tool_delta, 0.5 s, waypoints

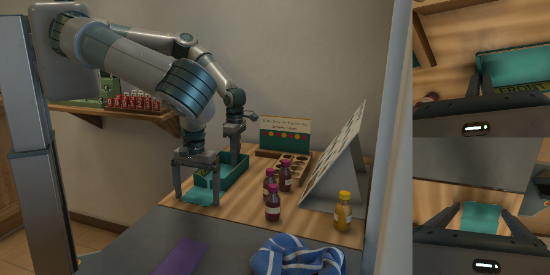R -51 547 1012, 0 100 1, -89 0 45, 128. L 97 542 1297, 0 100 0, -46 0 -89, 9. Base. Camera 561, -1 32 95, 100 4 0

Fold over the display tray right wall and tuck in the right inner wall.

R500500505500500500482 L500500501500500500491 B500500500
